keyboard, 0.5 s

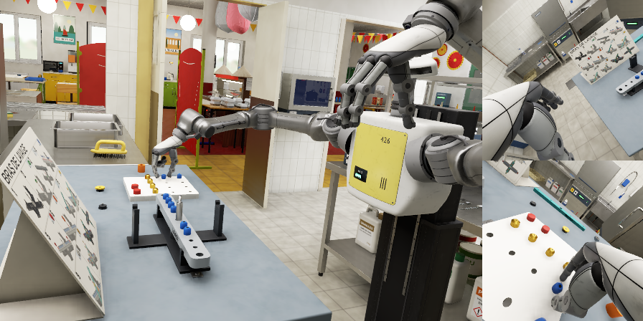R -260 406 1416, 0 100 0, -89 0 -46, 17, tips 15 27 134, 16 74 135, 7 46 80, -11 44 71. L 215 54 599, 0 100 0, 93 0 38, 104, tips 9 10 133, 25 -112 135, 7 -113 135, -11 -113 131. Base. Camera 440, 2 23 97, 100 -9 0

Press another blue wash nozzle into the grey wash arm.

R> d1 f1 s2 x1
